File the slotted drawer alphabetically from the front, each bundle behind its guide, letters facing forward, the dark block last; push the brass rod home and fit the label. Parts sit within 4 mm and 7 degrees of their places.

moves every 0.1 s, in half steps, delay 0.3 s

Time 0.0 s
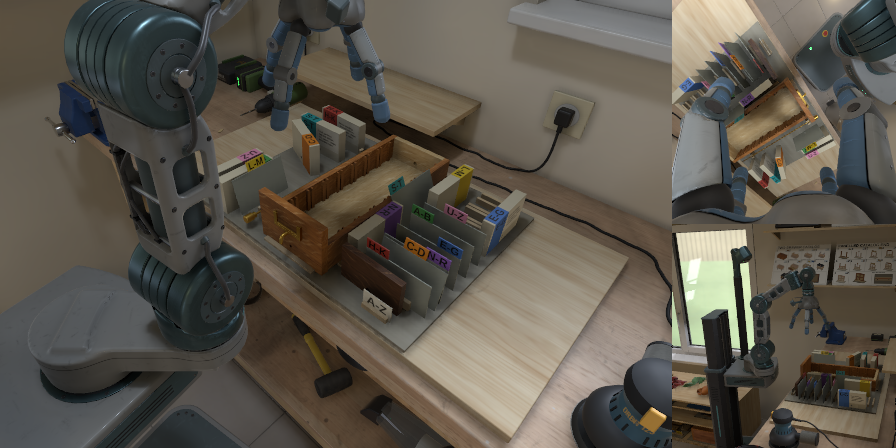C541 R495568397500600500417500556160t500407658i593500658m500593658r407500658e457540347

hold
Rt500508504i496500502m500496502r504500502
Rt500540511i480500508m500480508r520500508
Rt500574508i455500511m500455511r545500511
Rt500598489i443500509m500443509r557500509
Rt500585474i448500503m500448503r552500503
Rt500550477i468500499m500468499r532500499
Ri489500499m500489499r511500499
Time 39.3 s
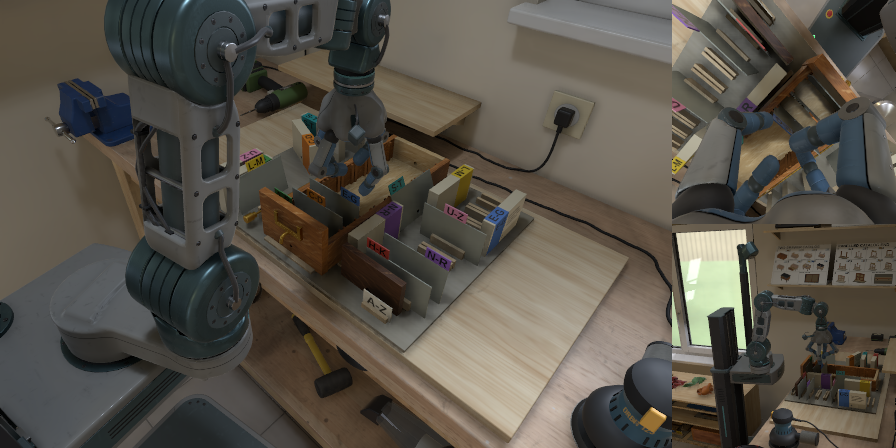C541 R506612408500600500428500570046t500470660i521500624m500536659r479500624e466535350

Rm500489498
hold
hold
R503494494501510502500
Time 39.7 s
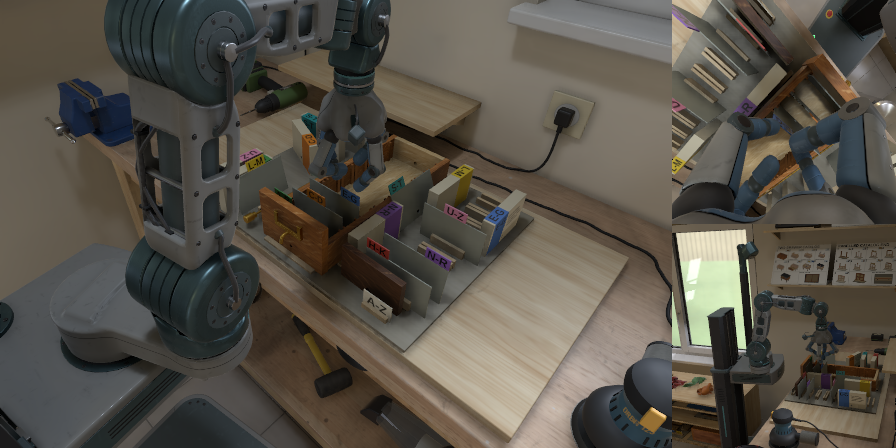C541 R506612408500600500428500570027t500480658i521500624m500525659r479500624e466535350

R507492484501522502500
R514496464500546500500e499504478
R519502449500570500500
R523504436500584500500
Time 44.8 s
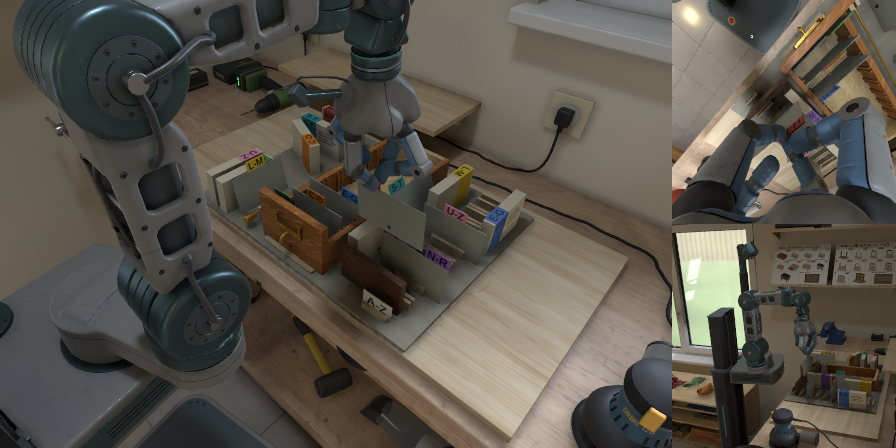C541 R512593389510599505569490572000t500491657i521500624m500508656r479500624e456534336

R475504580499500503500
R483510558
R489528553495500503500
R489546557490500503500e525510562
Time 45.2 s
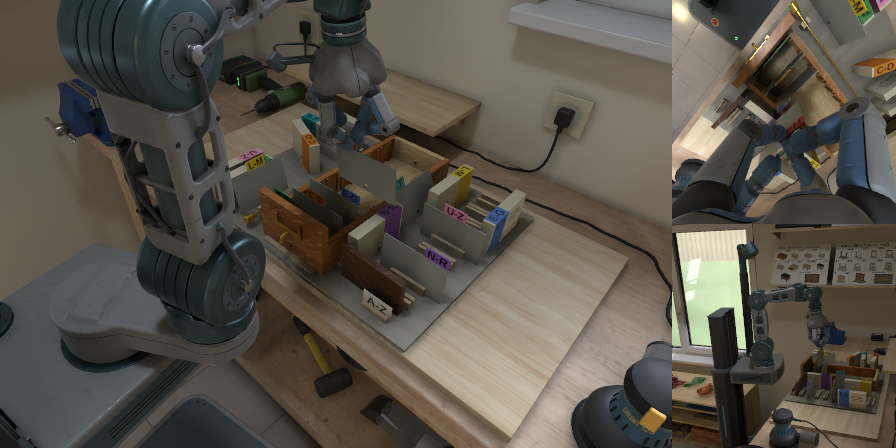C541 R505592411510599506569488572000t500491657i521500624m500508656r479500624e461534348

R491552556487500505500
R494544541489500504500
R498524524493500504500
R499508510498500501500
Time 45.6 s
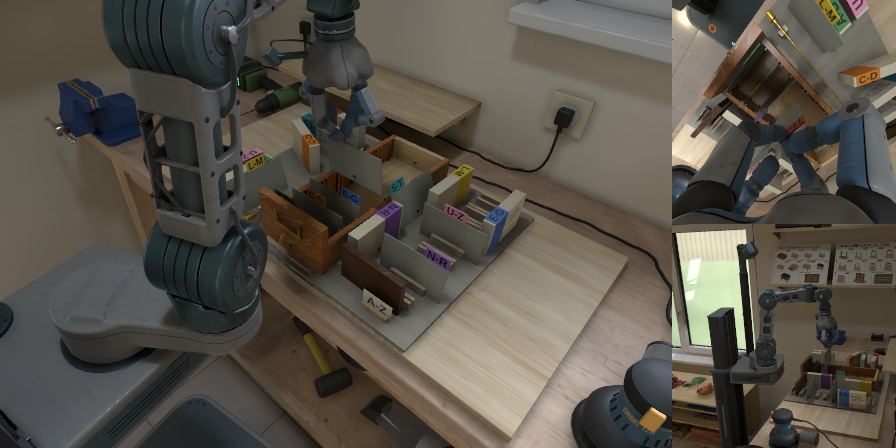C541 R502599423507600501569494572000t500491657i521500624m500507656r479500624e466536361

hold
hold
R498502501498498497500
R497506499495500496500
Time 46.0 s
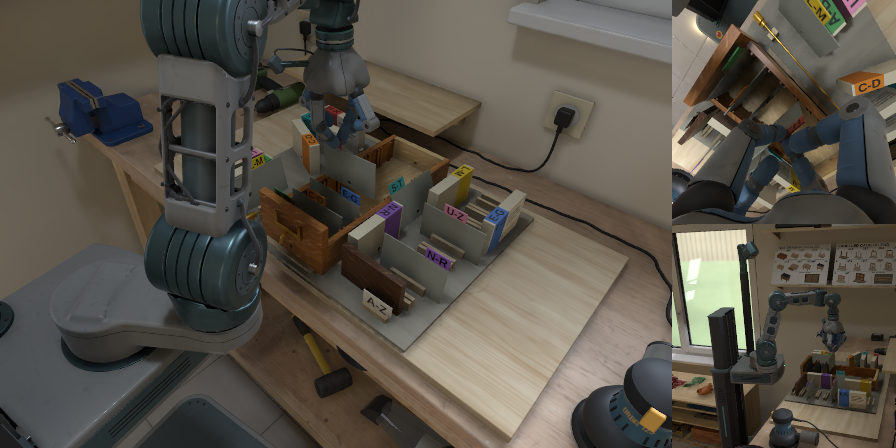C541 R501604427505600496570499572000t500491657i521500624m500507656r479500624e467537366

R497506499495500496500
R498506501
R497510502
R495516503
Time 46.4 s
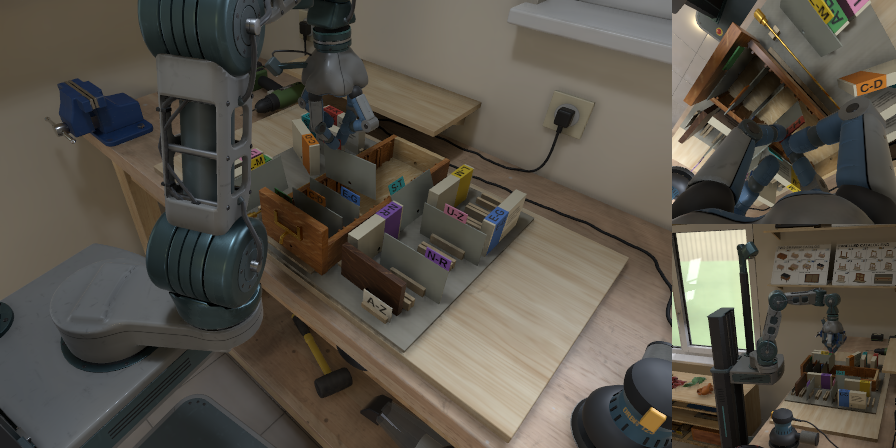C541 R501605427507600494569499572000t500491657i521500624m500507656r479500624e466536368

R495516503
R498516504
R503522501502500503500
R508526498503500505500
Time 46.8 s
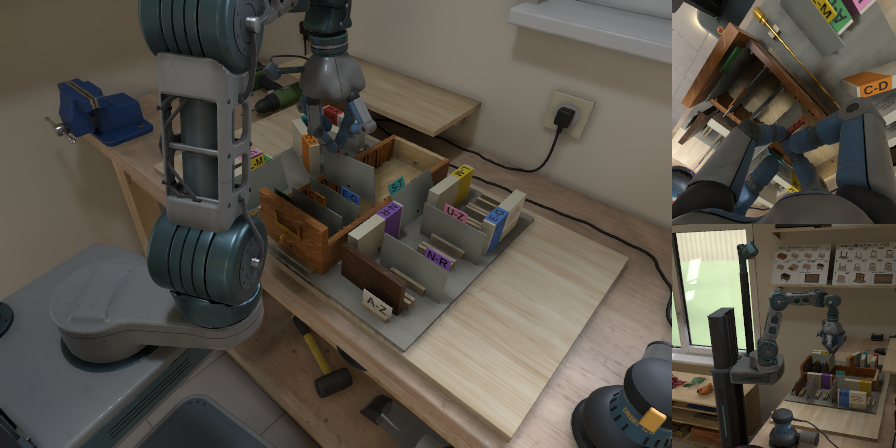C541 R500608428508599494569499572000t500491657i521500624m500507656r479500624e466537368

R509528495505500504500
R505528497505500504500
R503528498503500505500
R505526497503500505500
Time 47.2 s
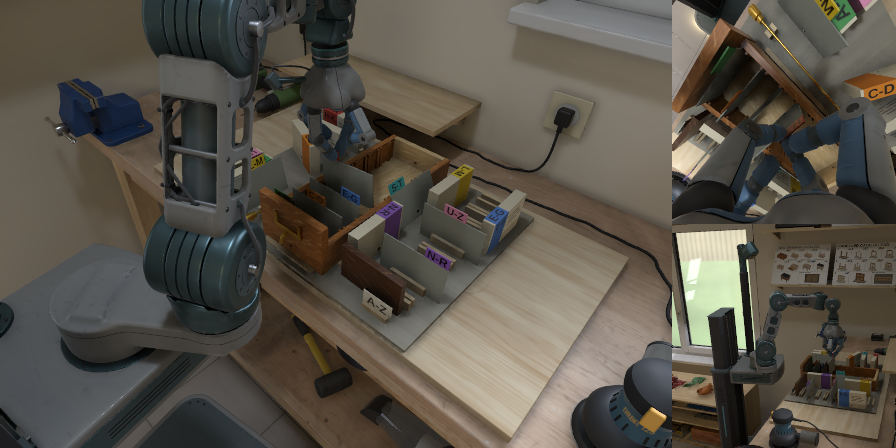C541 R501612428506600495569500572000t500491657i521500624m500507656r479500624e468537366

R505520497
R503510498504500502500
R502504499
hold
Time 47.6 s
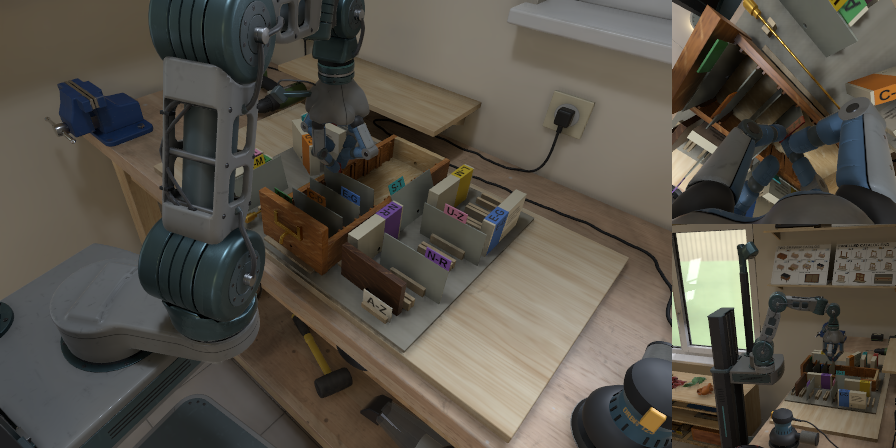C541 R502618427503600497569500572000t500491657i521500624m500507656r479500624e470538366

R500500500
hold
Rt500489501m500507500
Rt500491499
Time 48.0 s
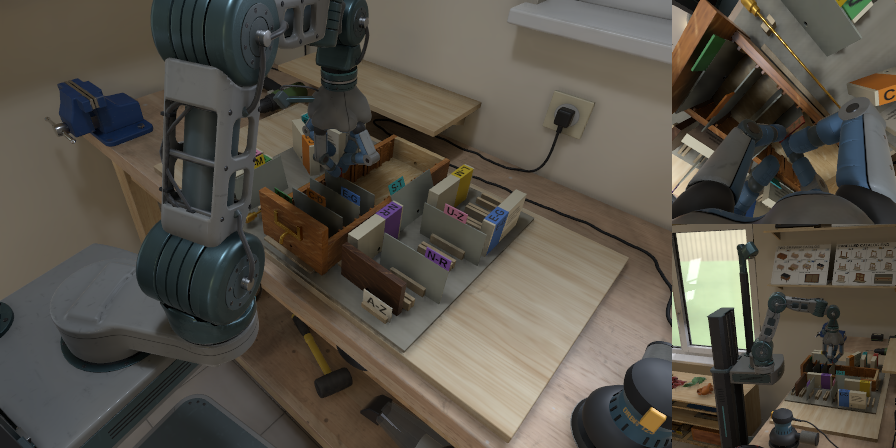C541 R502619427502600498569500572000t500491657i521500624m500507656r479500624e470538365

Rt500491499
Rt500490500m500506500
Rt500495501m500507501
Rt500499502
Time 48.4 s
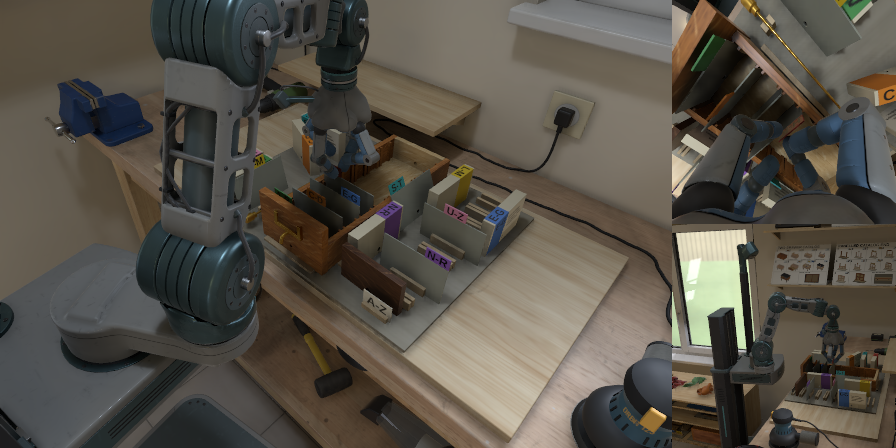C541 R502619427502600498569500572011t500482656i521500624m500513656r479500624e470538365

hold
hold
Rt500501500
hold
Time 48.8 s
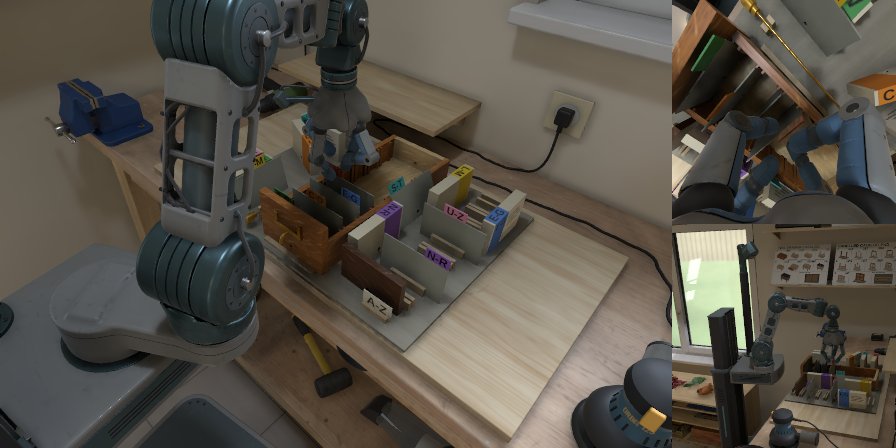C541 R502619427502600498569500572022t500479658i521500624m500520657r479500624e470538365

hold
R502482499502496503500t500501500
R506464499503490505500
R515466498502478503500
R525478499501464502500
R538492498500444500500
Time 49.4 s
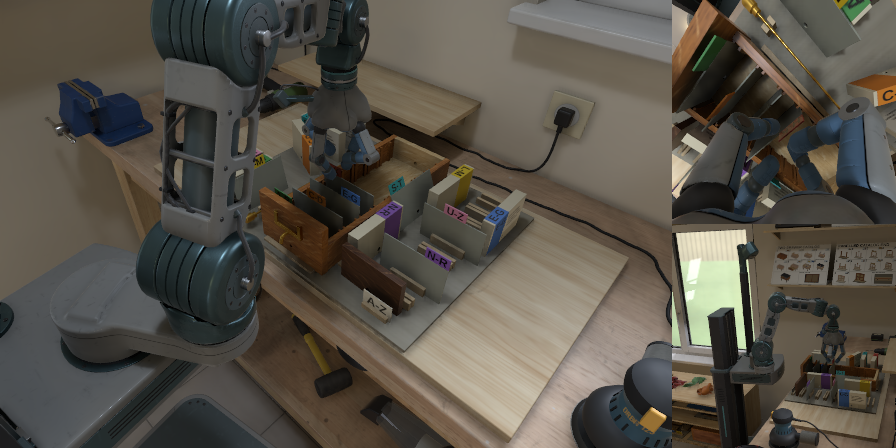C541 R502616427501600499568500573021t500480658i521500624m500520657r479500624e470538364

R550500494500426500500
R554506494500416500500
R558508496500412500500e528520512
R558508496500412500500
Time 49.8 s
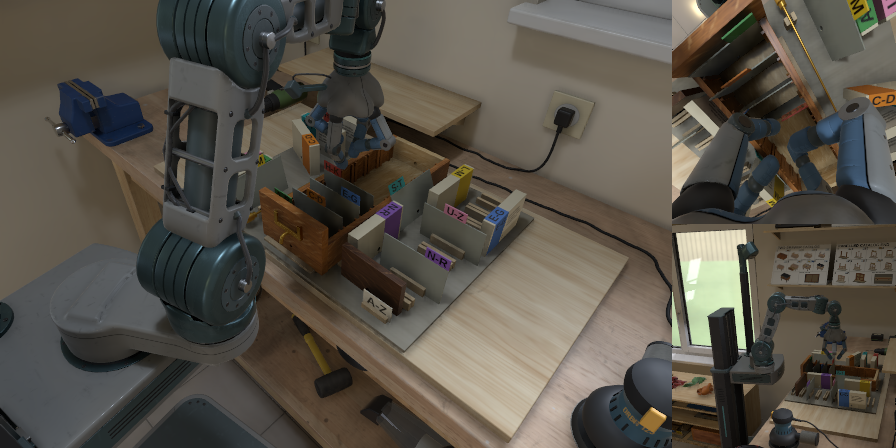C541 R509612427500600500540500592021t500480658i521500624m500520657r479500624e473539365

R557508495500412500500
R555508496502414499500
R549508497501422497500
R537510497501442497500
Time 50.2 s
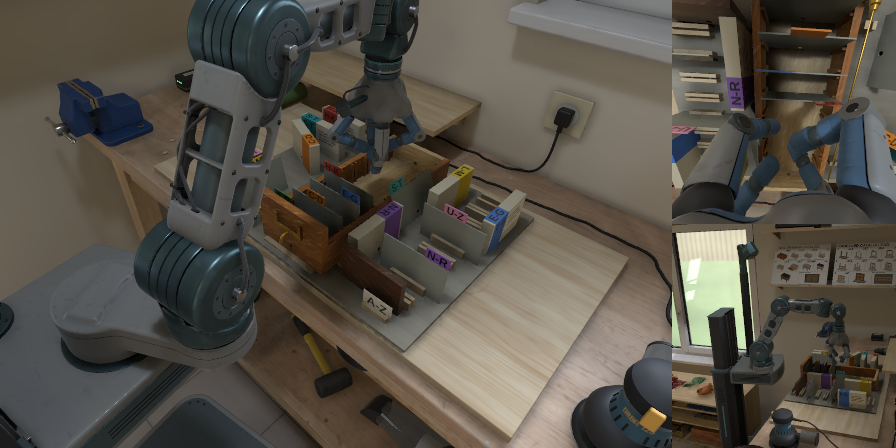C541 R521614425499600500477500597021t500480658i521500624m500520657r479500624e480543368

R524512498500462500500
R513508499500482500500
hold
R498498501
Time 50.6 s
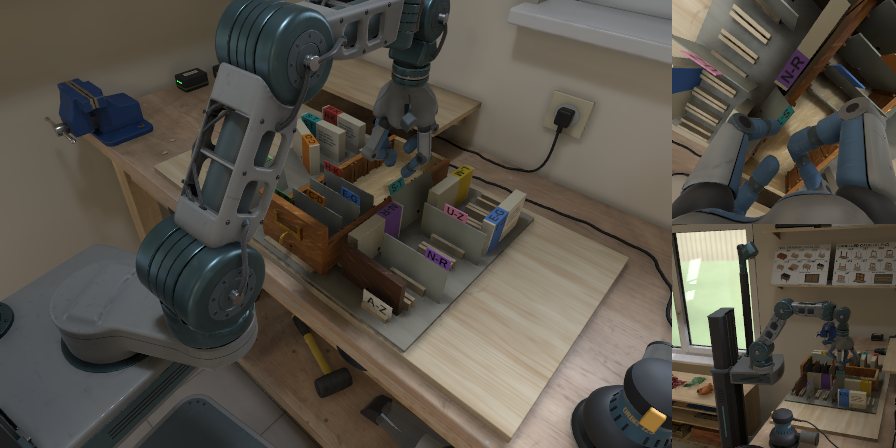C541 R531616425500600500433500574021t500480658i521500624m500520657r479500624e484545371

hold
hold
hold
R500512500500496500500
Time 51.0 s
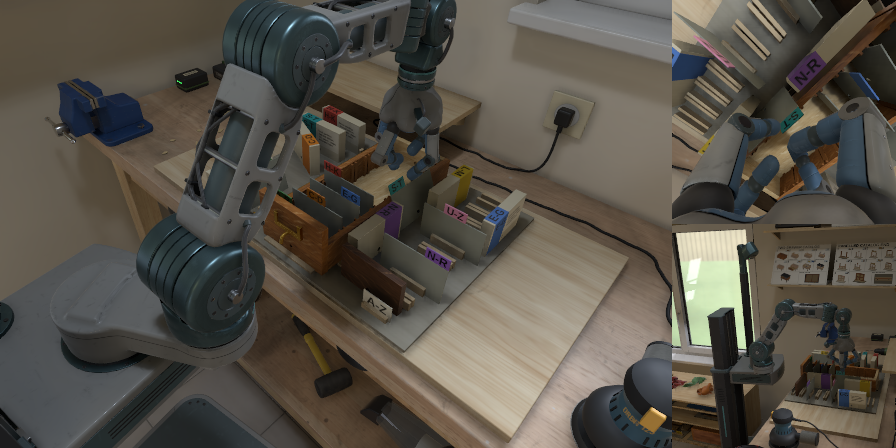C541 R532617425500600500429500570021t500480658i521500624m500520657r479500624e484545371

R499526498500494500500
R499530498
R500524500
R500514500
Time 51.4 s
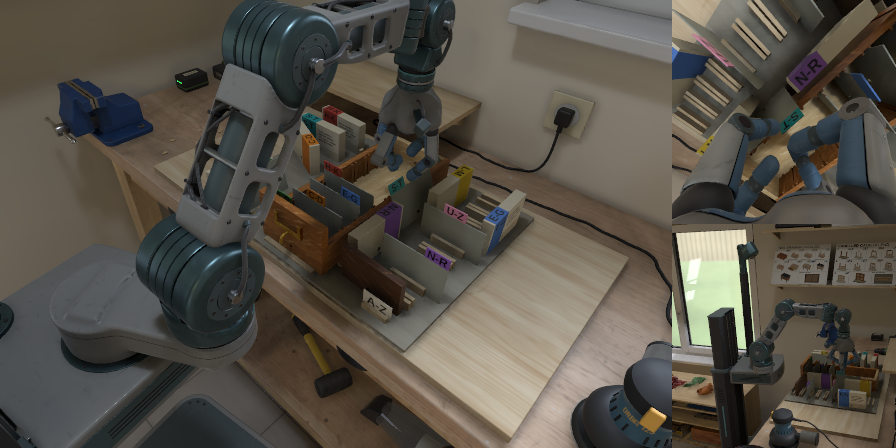C541 R531619425500600500427500569021t500480658i521500624m500520657r479500624e485546371

R503506498
R512496488
R523492480
R527492475
